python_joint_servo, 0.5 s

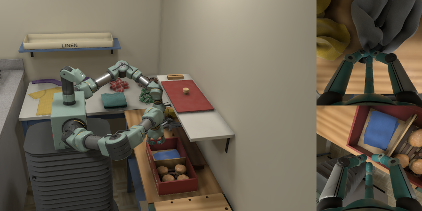R joints 128 56 -115 113 -84 76 -52, 464 -207 175, 17 39 -91, -10 -91 -41, 14, tips 0 -15 146, 13 8 147, -13 7 147. L joints 111 30 -126 86 -95 73 -32, 593 210 28, 14 0 -99, 49 -87 7, 2, tips 0 9 147, 7 -5 148, -8 -4 148. Torso joints 209. Base. Camera 127 -1540 1156, 22 85 -49, 97 -22 4
right.servo_j([2.234, 0.971, -2.003, 1.976, -1.459, 1.332, -0.910])
right.gripper.move(0.014)
right.move_thumb(0.000, -0.015, 0.146)
right.move_index(0.013, 0.008, 0.147)
right.move_middle(-0.013, 0.007, 0.147)
left.servo_j([1.945, 0.526, -2.197, 1.499, -1.659, 1.279, -0.563])
left.gripper.move(0.002)
left.move_thumb(0.000, 0.009, 0.147)
left.move_index(0.007, -0.005, 0.148)
left.move_middle(-0.008, -0.004, 0.148)
torso.move(0.209)
base.move(0.000, 0.000, 0.000)

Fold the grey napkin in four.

right.servo_j([2.233, 0.970, -2.003, 1.975, -1.460, 1.332, -0.910])
right.move_index(0.013, 0.008, 0.146)
left.servo_j([2.098, 0.651, -2.178, 1.860, -1.798, 1.219, -0.270])
left.gripper.move(0.028)
left.move_thumb(0.000, -0.014, 0.133)
left.move_index(-0.023, 0.013, 0.123)
left.move_middle(0.021, 0.012, 0.124)
